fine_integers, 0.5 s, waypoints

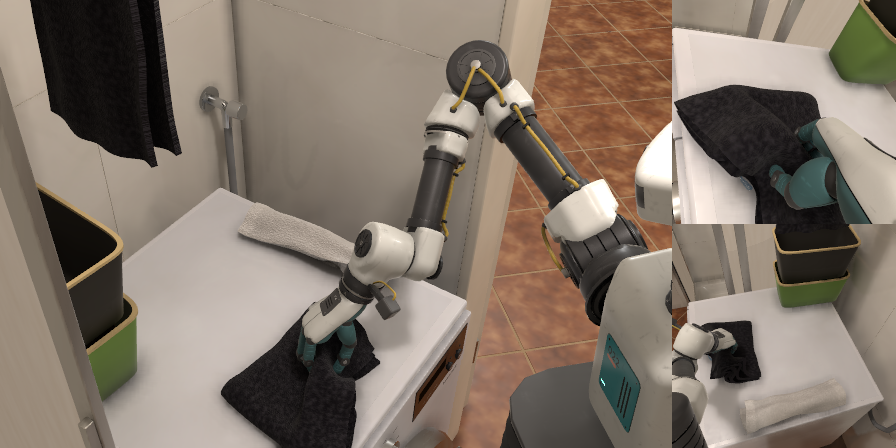R 418 -246 43, -14 13 -98, 99 1 -14, 12, tips 24 47 120, 20 77 125, 4 72 125, -13 69 122, -28 71 109. Camera 585 530 1029, -16 -74 -65, -98 19 1
41789,-24620,4289,-20833,-20853,76,1194,2359,4722,11961,1952,7682,12523,401,7151,12539,-1259,6931,12177,-2791,7144,10925

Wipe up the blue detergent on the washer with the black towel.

47543,-25971,4271,-20784,-20845,57,61,1969,6614,10937,2061,5852,12123,480,6113,12158,-1260,6891,12173,-2786,7212,10923
